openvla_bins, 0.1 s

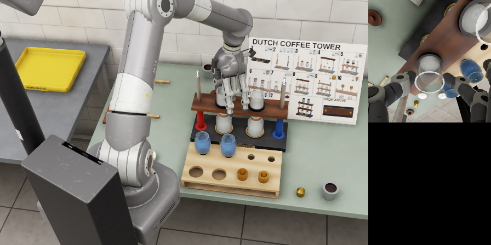R 137 -108 1761, -9 73 68, 44 64 -63, 43, tips 0 -34 176, 30 98 175, 0 32 178, -30 98 175. Base. Camera 1451, -7 -67 -74

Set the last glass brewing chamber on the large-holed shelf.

128 128 128 128 128 128 49 128 122 129 128 128 128 128 138 130 128 128 128 128 128 128
